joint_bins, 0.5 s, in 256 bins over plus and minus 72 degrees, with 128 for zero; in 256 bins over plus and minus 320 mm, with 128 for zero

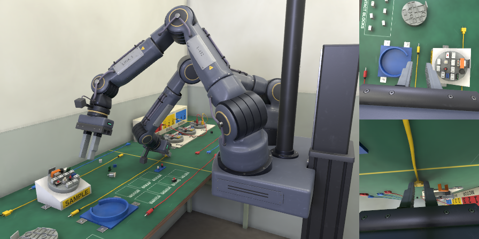R joints -41 85 -25 71 -33 71 -36, 490 -97 18, 0 -77 -64, 100 0 0, 18. L joints -36 53 -63 95 -1 44 80, 495 357 167, 0 45 -89, 100 -1 0, 26. Torso joints 535. Base. Camera -157 935 483, 47 -85 -24, -87 -48 -1

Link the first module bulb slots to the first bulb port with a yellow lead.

128 124 127 133 127 126 127 1 131 127 138 129 118 126 141 50 128 128 128 128
